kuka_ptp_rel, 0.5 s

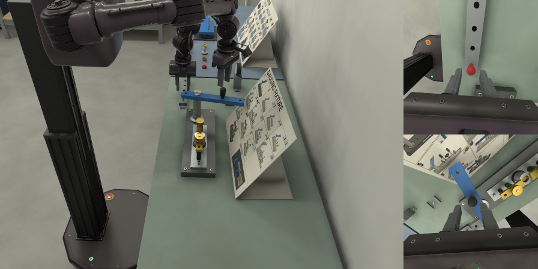R joints 99 -8 -111 67 -73 16 20, 495 84 1080, -1 0 -100, -57 -82 1, 36. L joints 86 58 -125 119 -57 -19 56, 330 245 942, -1 0 -100, 100 0 -1, 34. Torso joints 902. Base. Camera 421 -1049 1754, 0 77 -64, 100 2 3

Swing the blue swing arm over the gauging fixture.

R: PTP_REL {A1 0.06, A2 0.64, A3 0.12, A4 0.81, A5 -0.01, A6 -0.25, A7 0.13}
L: PTP_REL {A1 -0.12, A2 -0.34, A3 0.15, A4 0.03, A5 -0.10, A6 -0.07, A7 0.39}
